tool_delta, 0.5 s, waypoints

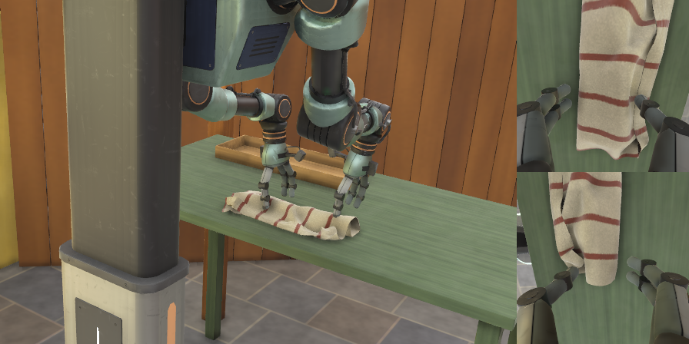R 245 593 1457, -14 99 9, 55 0 84, 69, tips 0 -44 146, 12 43 147, -12 42 146. L 84 622 1563, 11 99 -7, -55 0 -84, 92, tips 0 55 146, 12 -54 147, -12 -54 147. Base. Camera 660, 2 34 94, 100 -6 0

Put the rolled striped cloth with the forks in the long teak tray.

R492499547500498500501t500499500i500500500m500500500 L500500500500500500501t500500500i500500500m500500500 B500500500
